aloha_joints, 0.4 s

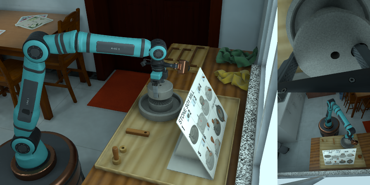R joints -26 16 84 0 79 22, 742 337 916, 0 0 -100, -8 100 0, 94. Camera 1247 -832 1759, -39 73 -56, 90 43 -7
[-0.461, 0.279, 1.472, -0.004, 1.387, 0.384, 0.85]

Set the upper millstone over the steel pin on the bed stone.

[-0.456, 0.280, 1.492, 0.014, 1.360, 0.375, 0.76]
